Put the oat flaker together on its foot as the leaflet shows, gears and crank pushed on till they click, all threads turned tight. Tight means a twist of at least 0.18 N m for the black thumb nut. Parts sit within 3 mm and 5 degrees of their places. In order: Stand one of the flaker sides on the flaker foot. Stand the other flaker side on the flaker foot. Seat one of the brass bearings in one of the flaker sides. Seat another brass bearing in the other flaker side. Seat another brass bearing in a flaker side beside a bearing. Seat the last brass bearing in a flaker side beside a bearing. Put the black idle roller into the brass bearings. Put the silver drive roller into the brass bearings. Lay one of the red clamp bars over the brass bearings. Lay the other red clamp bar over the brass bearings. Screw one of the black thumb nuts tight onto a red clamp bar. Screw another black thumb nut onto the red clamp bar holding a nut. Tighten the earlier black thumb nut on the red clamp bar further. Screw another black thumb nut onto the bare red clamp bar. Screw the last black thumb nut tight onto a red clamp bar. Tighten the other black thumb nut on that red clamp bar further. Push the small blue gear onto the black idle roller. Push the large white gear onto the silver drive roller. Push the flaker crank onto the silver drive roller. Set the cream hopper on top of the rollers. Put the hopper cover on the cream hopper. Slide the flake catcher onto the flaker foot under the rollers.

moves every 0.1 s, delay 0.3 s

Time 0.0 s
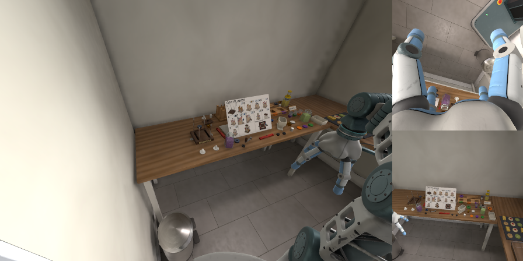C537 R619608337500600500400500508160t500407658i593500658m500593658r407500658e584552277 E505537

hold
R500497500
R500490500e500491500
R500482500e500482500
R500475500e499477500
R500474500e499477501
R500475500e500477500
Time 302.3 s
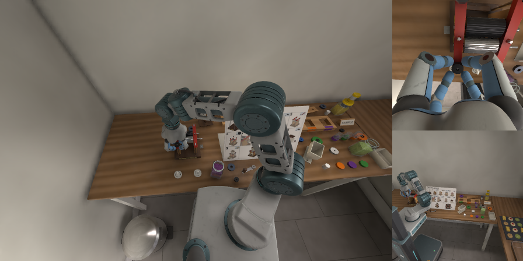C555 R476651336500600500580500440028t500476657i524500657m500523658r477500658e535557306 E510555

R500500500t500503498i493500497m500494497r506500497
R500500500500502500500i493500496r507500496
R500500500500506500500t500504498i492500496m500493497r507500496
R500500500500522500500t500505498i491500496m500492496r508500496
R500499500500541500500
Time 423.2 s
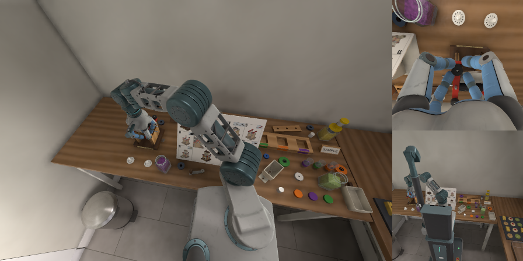C555 R434651352500600500429500571031t500480654i524500657m500531659r477500656e495565319 E510555

R500500500500444500500t500500499r503500499
R499500500500444500500r503500499
R499500499500443500500
R499500499500443500500
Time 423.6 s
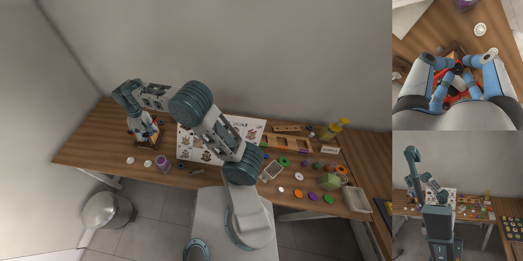C555 R435651352500600500400500495032t500479655i527500658m500530659r478500655e496566319 E510555

R500500499500443500500t500501500e502505501
R501500499500444500500
R501499499500444500500r502500499
R500500499500444500500t500501500
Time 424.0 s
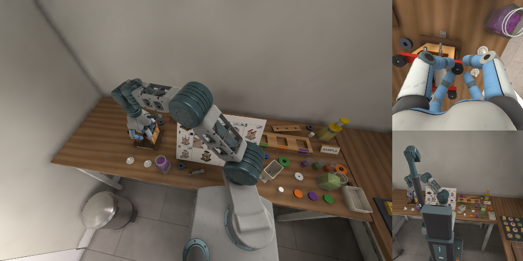C555 R435651352500600500437500423033t500479654i527500658m500530659r479500655e496567320 E510555

R500500499500444500500
R500500499500444500500
R500500499500447501500t500502500
R500500499500466501500
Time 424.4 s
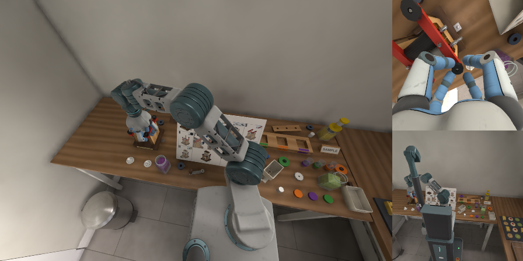C555 R435651352500600500514499401032t500479655i527500658m500530659r479500655e497569320 E510555

Rr501500499
Rt500502499
R501500500500500500500
hold
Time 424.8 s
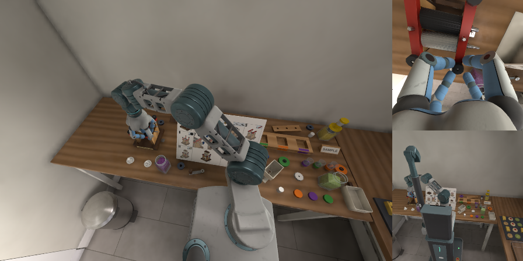C555 R435651352500600500574500433032t500479655i527500658m500530659r480500655e497569320 E510555

Rt500502499
Rt500496502i494500500m500491499r494500503
Rt500495502r493500503
Rm500492499
Ri499500499m500497499r498500501
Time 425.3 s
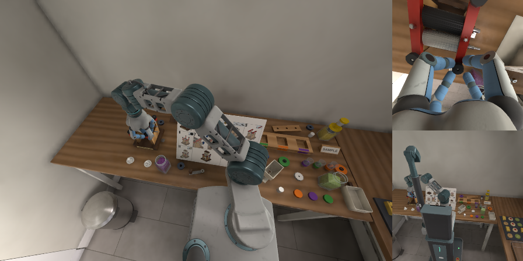C555 R435651352500600500575500434032t500479655i527500658m500530659r480500654e498569320 E510555

Rt500504499i494500497m500494497r506500498
Rt500508497i489500494m500489494r512500495
Rt500509496i486500493m500486493r514500494
Ri487500494
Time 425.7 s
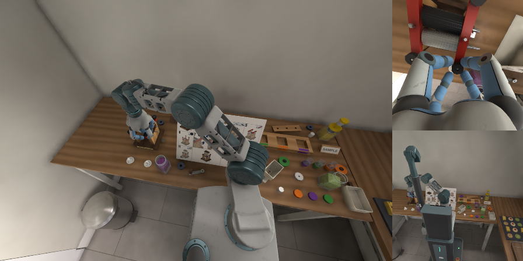C555 R435651352500600500575500434027t500475657i522500657m500521658r474500657e498569320 E510555

Rt500503499i492500497m500493497r504500499
R499499499500503500500
R499499499500509500500
R499499500500527500500i491500496r505500498
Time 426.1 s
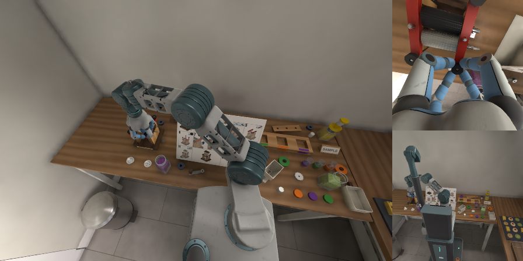C555 R435651352500600500575500434020t500479655i519500656m500518656r480500655e498569320 E510555

R500499500500545500500t500504498i489500495m500491496r506500497e501501500
R500499500500554500500t500505498i488500494m500489495r508500496
R500499500500557500500t500506497m500489494
R500499500500557500500i488500494
